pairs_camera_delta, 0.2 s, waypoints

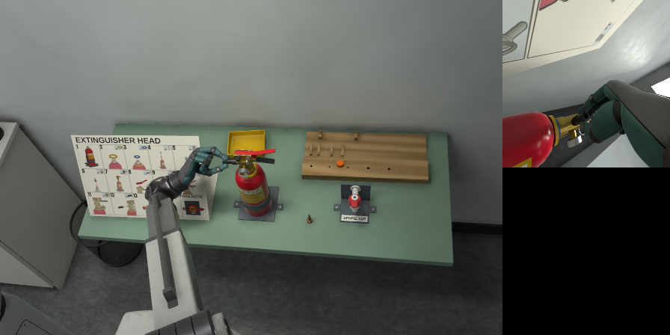R -78 -17 1581, 98 5 -21, -1 -96 -27, 7, tips 9 37 121, 24 59 122, 6 59 123, -8 28 65, -17 31 57. Base. Camera 1557, -15 -54 -83

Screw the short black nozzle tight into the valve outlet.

position x=-3 y=-1 z=+1 rotation rx=+0.1 ry=+0.2 rz=+0.2 grip=+1 thumb thumb_x=+0 thumb_y=-1 thumb_z=+0 index index_x=+0 index_y=+1 index_z=+0 middle middle_x=+0 middle_y=+0 middle_z=+0 ring ring_x=+0 ring_y=+0 ring_z=+1 little little_x=+0 little_y=+0 little_z=+1 | base forward=+0 left=+0 turn_left=+0.0
